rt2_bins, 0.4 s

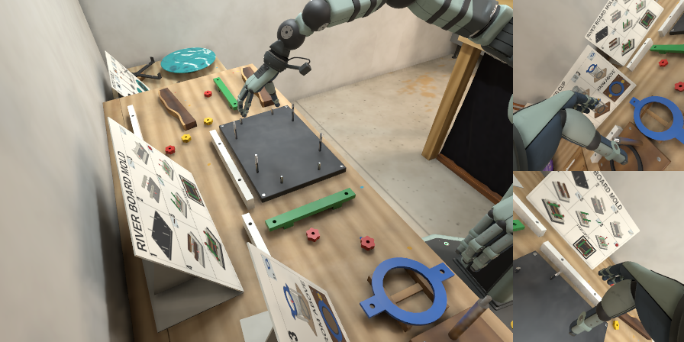R 680 -358 191, 1 0 -100, 100 8 1, 81, tips 13 -10 103, 18 89 104, 3 90 105, -11 90 102. L 497 208 259, 0 0 -100, -100 -1 0, 81, tips 13 10 103, 18 -89 104, 3 -89 105, -11 -90 102. Base. Camera 874 373 681, -16 -70 -69, -96 29 -7

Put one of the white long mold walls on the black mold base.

0 126 130 130 127 128 128 0 128 128 128 128 128 128 128 128 128 128 128 128 126 130 128 128 128 128 0 128 128 128 128 128 128 128 128 128 128 128 128 135 122 130
